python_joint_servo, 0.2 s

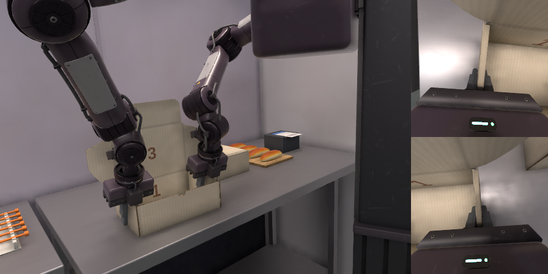R joints 69 6 -124 93 -65 -43 28, 359 -52 31, 34 -16 -93, -43 -90 0, 10. L joints 70 42 -121 94 -26 -25 -73, 455 162 22, 31 -15 -94, -43 -90 0, 10. Torso joints 931. Base. Camera -93 692 367, 49 -85 -20, -87 -49 -7
right.servo_j([1.205, 0.106, -2.168, 1.627, -1.142, -0.747, 0.489])
right.gripper.move(0.010)
left.servo_j([1.216, 0.729, -2.110, 1.649, -0.451, -0.442, -1.276])
left.gripper.move(0.010)
torso.move(0.931)
base.move(0.000, 0.000, 0.000)

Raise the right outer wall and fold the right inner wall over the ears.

right.servo_j([1.183, 0.094, -2.184, 1.581, -1.098, -0.746, 0.451])
right.gripper.move(0.009)
left.servo_j([1.201, 0.730, -2.121, 1.640, -0.396, -0.452, -1.303])
left.gripper.move(0.008)
